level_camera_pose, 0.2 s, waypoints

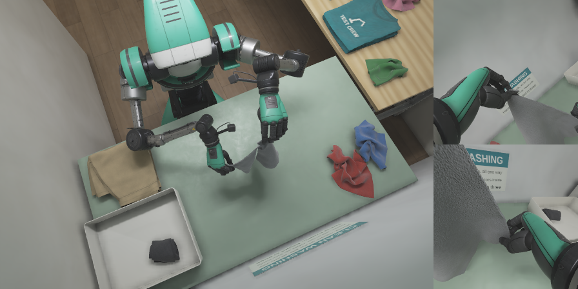R 34 1038 218, 49 86 -11, -11 -7 -99, 0, tips 19 42 123, 25 57 126, 3 58 126, -13 50 122, -28 52 109. L 138 771 252, 5 83 -55, -9 55 83, 0, tips 19 -45 121, 23 -59 126, 4 -52 124, -12 -51 122, -28 -53 109. Base. Camera 1206, -2 96 29, 100 2 0
R508759305549586489489493401000t500500500i500500500m500500500r500500500l500500500 L534693313505583445491555583000t500500500i500500500m500500500r500500500l500500500 B500500500

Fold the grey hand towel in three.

R502755304546588491497491400000t501529485i495479491m501489495r500501500 L535693316505585447491553584000t501475486i496521491m500505497l500499500
